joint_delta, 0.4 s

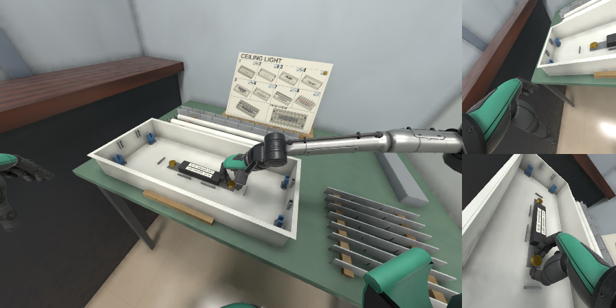R joints 119 66 -124 126 60 -42 43, 467 -162 22, -1 -1 -100, 86 51 -1, 31, tips 15 24 124, 24 70 125, 6 69 125, -10 40 66, -22 39 59. L joints 29 45 3 132 45 -104 27, 460 285 142, 0 0 -100, -100 0 0, 96, tips 15 12 123, 21 -106 124, 4 -106 125, -13 -107 122, -28 -104 102. Torso joints 200. Base. Head -19 31. Camera 163 -30 436, 71 -28 -65, -32 -95 6

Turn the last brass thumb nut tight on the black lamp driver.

R513504482451699580186501t500500500i500500500m501502501r500500500l500500500 L496500501499499503498500 T501
